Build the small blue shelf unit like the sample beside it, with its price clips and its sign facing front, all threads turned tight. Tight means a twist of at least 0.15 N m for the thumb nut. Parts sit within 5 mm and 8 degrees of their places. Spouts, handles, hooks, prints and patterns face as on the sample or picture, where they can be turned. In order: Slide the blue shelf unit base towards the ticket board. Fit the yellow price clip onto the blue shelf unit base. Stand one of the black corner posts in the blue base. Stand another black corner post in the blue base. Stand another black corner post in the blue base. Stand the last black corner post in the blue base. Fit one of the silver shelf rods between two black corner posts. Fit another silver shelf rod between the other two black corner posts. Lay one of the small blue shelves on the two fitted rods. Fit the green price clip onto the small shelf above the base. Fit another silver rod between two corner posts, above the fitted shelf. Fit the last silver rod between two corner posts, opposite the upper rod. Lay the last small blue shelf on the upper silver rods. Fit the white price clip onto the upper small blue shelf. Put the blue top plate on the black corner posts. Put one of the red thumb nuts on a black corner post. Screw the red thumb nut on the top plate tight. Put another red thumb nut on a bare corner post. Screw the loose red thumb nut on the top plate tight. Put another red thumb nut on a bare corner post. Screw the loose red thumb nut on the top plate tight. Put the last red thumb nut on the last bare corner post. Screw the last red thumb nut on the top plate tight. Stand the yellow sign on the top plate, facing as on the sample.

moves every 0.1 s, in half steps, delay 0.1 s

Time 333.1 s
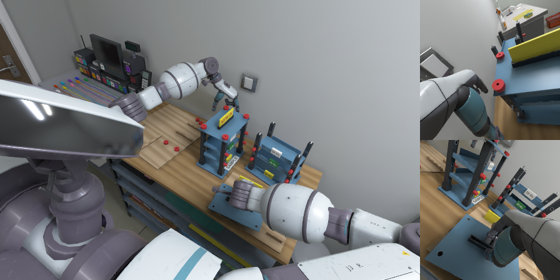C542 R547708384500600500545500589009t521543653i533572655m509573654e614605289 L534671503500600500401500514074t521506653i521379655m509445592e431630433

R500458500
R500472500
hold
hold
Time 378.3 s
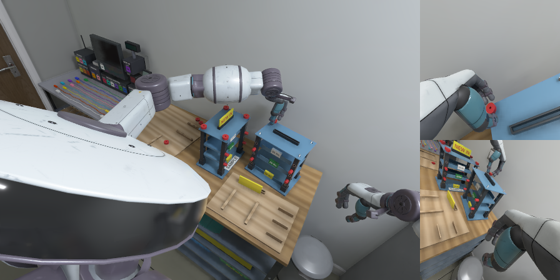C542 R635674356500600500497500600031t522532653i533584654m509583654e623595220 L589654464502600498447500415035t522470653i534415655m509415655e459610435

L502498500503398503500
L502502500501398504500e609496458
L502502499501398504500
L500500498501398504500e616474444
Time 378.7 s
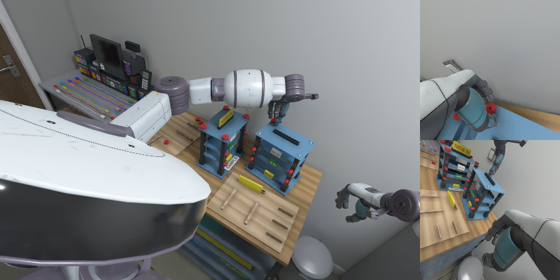C542 R635674356500600500497500600031t522532653i533584654m509583654e623595220 L589654465503600499519498402035t522470653i534415655m509415655e478609429

L500500498501414506500e600456444
L500494500501452504500
L499496498501484502500
L496502499500498502500
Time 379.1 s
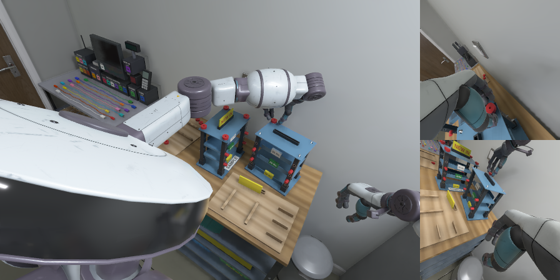C542 R635674356500600500497500600031t522532653i533584654m509583654e623595220 L590654464501600500570499429035t522470653i534415655m509415655e497603420

hold
hold
hold
hold
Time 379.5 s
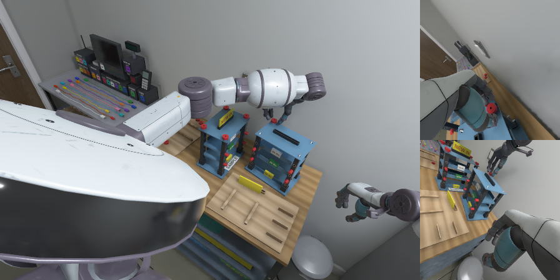C542 R635674356500600500497500600031t522532653i533584654m509583654e623595220 L589654464501600500571499429035t522470653i534415655m509415655e497603419

hold
hold
L500502502i500503499m500502499e500492500
L500506502t499496500i500506499m500506499e500488500
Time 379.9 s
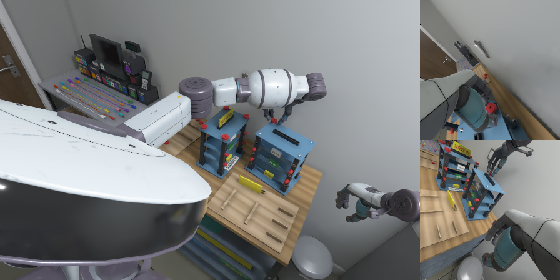C542 R635674356500600500497500600031t522532653i533584654m509583654e623595220 L589654464501600500571499429035t522470653i534415655m509415655e497603419

L500506500t499495500i500506500e500488500
L502504500m500505500e500488500
Lt500496500i500504500m500504500
Lt500496500i500506500m499500500
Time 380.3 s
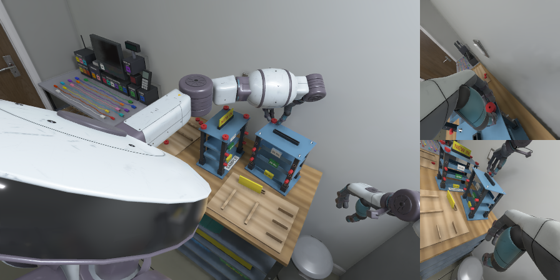C542 R635674356500600500497500600031t522532653i533584654m509583654e623595220 L589655464501600500571499429025t521466653i534421655m509420654e497601419

Lt500496500m500499500
L500500500500504500500t500499500i499501500m500501500
L498502500500520500500t501495499i499501499m500505499
L498500500500542500500t501492497i499503498m500506498
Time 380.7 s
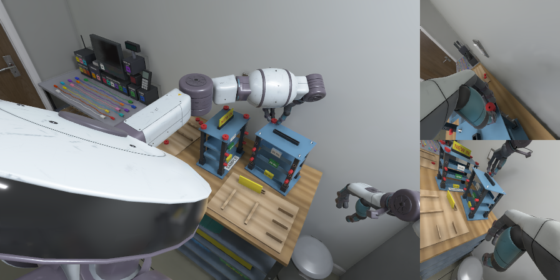C542 R635674356500600500497500600031t522532653i533584654m509583654e623595220 L590655465501600500570499428021t521464653i534424655m509420654e497600419

L498500500500570500500t501491497i499504498e424486542
L498500500500592500500t500491497i499505498m500505498
L498500500499600498500t500490498
L498500500497602497500t500488497i499505498m500506498
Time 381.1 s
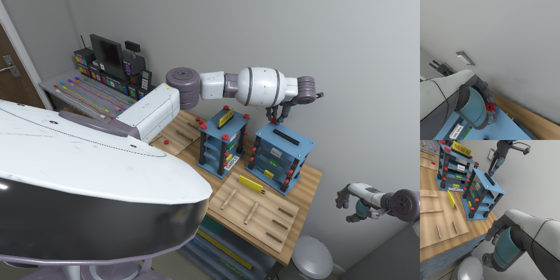C542 R635674356500600501497499600031t522532653i533584654m509583654e623595220 L590655464500600500529500404019t522463653i533424654m509422654e483598427

L498500500499604498500
L498500500499602498500
L498500500497596497500e419514522
L500500500497590497500
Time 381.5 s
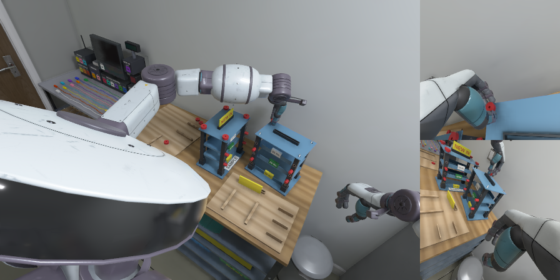C542 R635674356500600500497500600031t522532653i533584654m509583654e623595220 L589655464499600500456500410019t522462653i533424654m509422654e462601435

L500500500499584498500
L500500502499578498500
L500500502497574497500e487518503
L500500502497572497500
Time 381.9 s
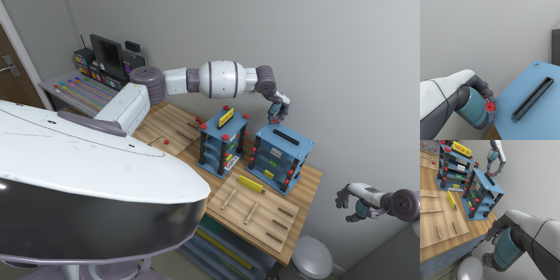C542 R635674356500600500497500600031t522532653i533584654m509583654e623595220 L589655464499600501412500453019t522462653i533424654m509422654e452605437

L502498500497572497500
L502498500498574500500
L502498500498576500500
L502498499498576500500t499488497i499505499e575542479
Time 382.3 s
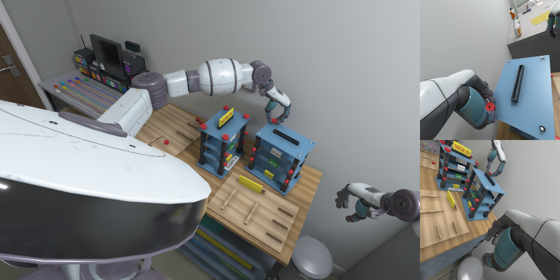C542 R635674356500600500497500600031t522532653i533584654m509583654e623595220 L589655464500600500400500505019t522462653i533424654m509422654e455610436

L502498499498554500500
L502500499498524501500
L500498500500506502500
hold
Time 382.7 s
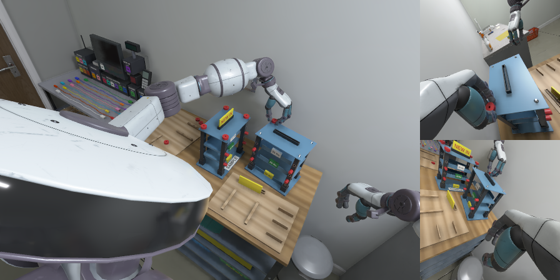C542 R635674356500600500497500600031t522532653i533584654m509583654e623595220 L589655465501600499409501542018t522462653i533424654m509422654e466615433

hold
Lt499489497
L500496500t499495499i500502500m500503499
Lt500501500i500499500m500499500
L500494500
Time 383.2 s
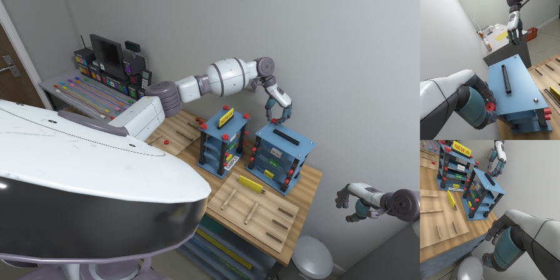C542 R635674356500600500497500600031t522532653i533584654m509583654e623595220 L589655464501600499409501542019t521462653i533424654m509422654e467615433

L500494498i500499500m500499500
L500494498500496500500t500500499i500499500m500499500
L500498500500478500500t500501500i500498500m500498500
L500500500500458500500t500505500i500494500m500494500
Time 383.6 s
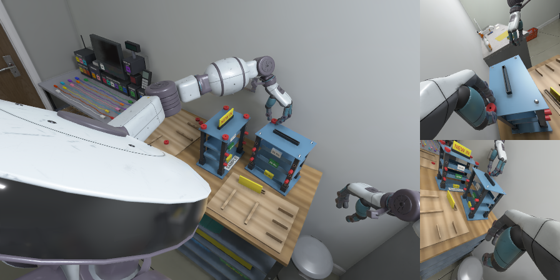C542 R635674356500600500497500600031t522532653i533584654m509583654e623595220 L589654464501600499409501541023t521465653i534423654m509421654e466615433

L498502500500442500500t500506500i500493500
L498500500500430500500t500506500
L500500500500426498500t500502500
L500500498500426498500t500499500
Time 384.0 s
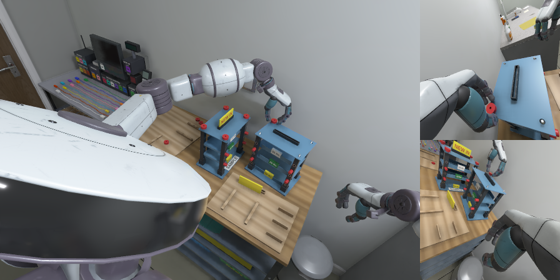C542 R635674356500600500497500600031t522532653i533584654m509583654e623595220 L589654465500600499400500502034t521470653i534416654m509415654e457614436

L500502498502426500500
L502500499502424500500
L502500499502420500500
L502500499502416500500
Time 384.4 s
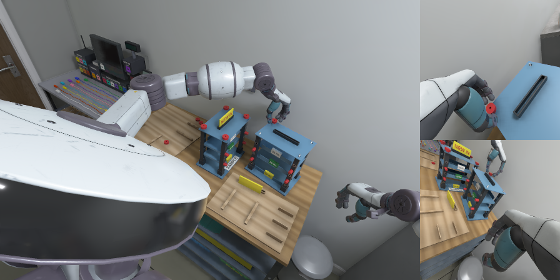C542 R635674356500600500497500600031t522532653i533584654m509583654e623595220 L589654464501600499414500450034t521469653i534415654m509415654e453610436

L502500500502408500500
L502500500501400502500e575488481
L502500500501398502500
L502498499503398503500e603490467
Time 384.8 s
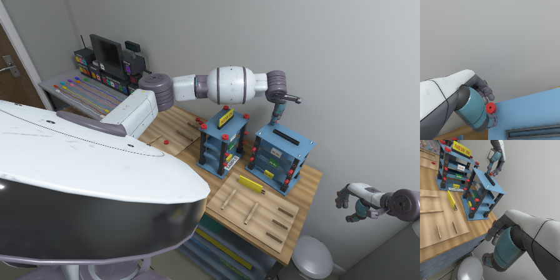C542 R635674356500600500497500600031t522532653i533584654m509583654e623595220 L589654464502600498464499407034t521469653i534415654m509415654e463609434

L502502500503398505500
L502498500501398504500e617496450
L500500498501398504500e617476442
L500500498501412504500e600458444
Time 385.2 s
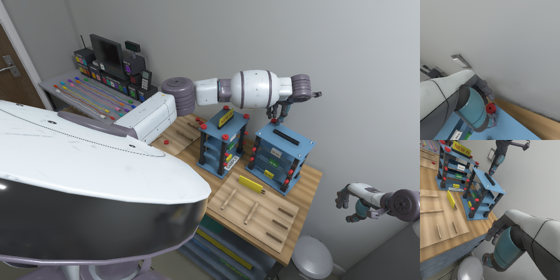C542 R635674356500600500497500600031t522532653i533584654m509583654e623595220 L589654465503600499537498407034t521469653i534415654m509415654e484608427

L500496498501450504500
hold
hold
hold
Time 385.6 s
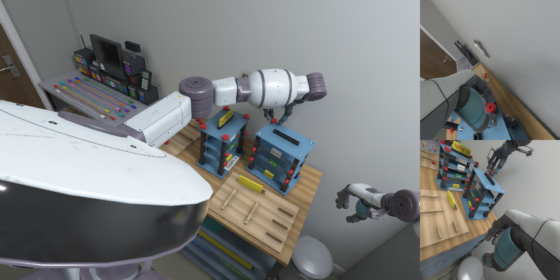C542 R635674356500600500497500600031t522532653i533584654m509583654e623595220 L590654464501600499571499430034t521469653i534415654m509415654e497603419

hold
hold
hold
L500500500
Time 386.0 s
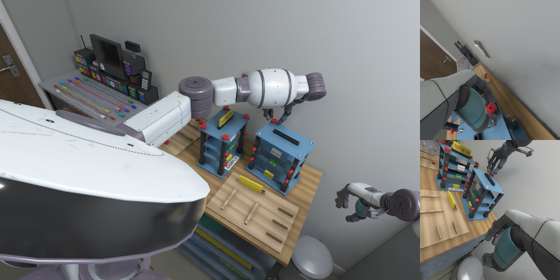C542 R635674356500600500497500600031t522532653i533584654m509583654e623595220 L589654464501600500571499429034t521469653i534415654m509415654e497603419

hold
hold
L500504502t500498500i500502500m500503500e498492501
L500506502t500496500i500504500m500505500e498488501
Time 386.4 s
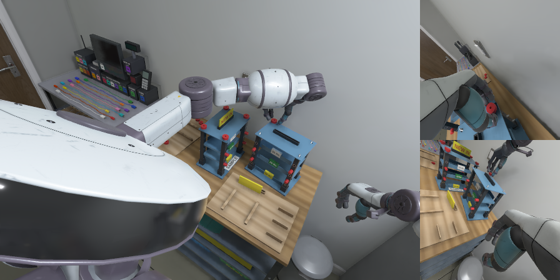C542 R635674356500600500497500600031t522532653i533584654m509583654e623595220 L589654464500600500571499429034t521469653i534415654m509415654e497603419

L500506500i500504500m500505500e498488500
L500502500t500497500i500505500m500505500e498488500
Lt500497500i500505500m500505500e500494500
Li500505500m500505500
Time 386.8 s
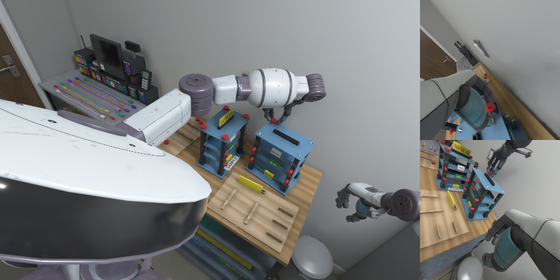C542 R635674356500600501497499600031t522532653i533584654m509583654e623595220 L589655464501600500571499429025t521466653i534419654m509420655e497600419

Lt500502500i500505500m500501500
L502500500500504500500i500505500
L500502500500522500500t500498500i500501500m500503499
L500500500500544500500t500492499i499502499m499505499
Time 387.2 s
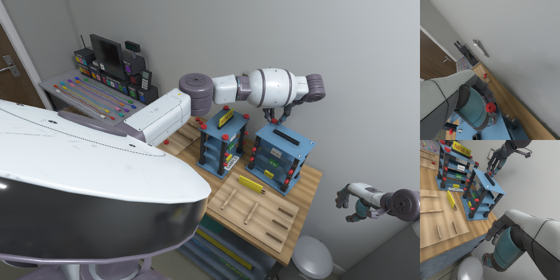C542 R635674356500600500497500600031t522532653i533584654m509583654e623595220 L589656465500600500570499429023t521467653i534425655m509422655e497600419

L498500500500570500500t501490498m499505498e424486542
L498500500499590498500t500490498i499504498
L496500499499600498500t500490498i499505498m500505498
L496500499499602498500t500489497i499506498m500506498
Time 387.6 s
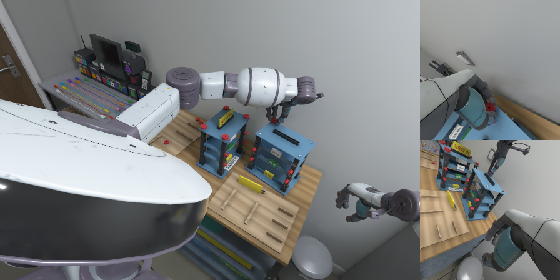C542 R635674356500600501497499600031t522532653i533584654m509583654e623595220 L590656464500600500529500404020t522464653i533424655m508424654e483598427

L498500500499604498500t500488497i499506498m500507498
L498500500499602498500t500487496i499507498m500507497
L498500500499596498500e419512522
L498500500497590497500t499487497
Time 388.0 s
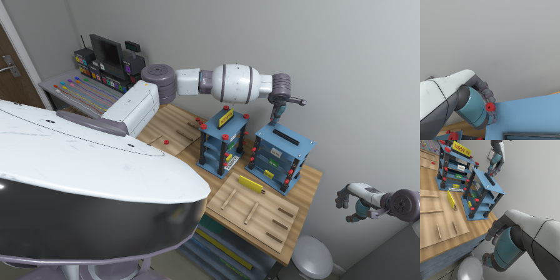C542 R635674356500600500497500600031t522532653i533584654m509583654e623595220 L589655464500600500456500410019t522464653i533424654m509424655e462601435

L500500500497582497500
L500500502497576497500
L500498502499574498500e485518503
L500500502499572498500
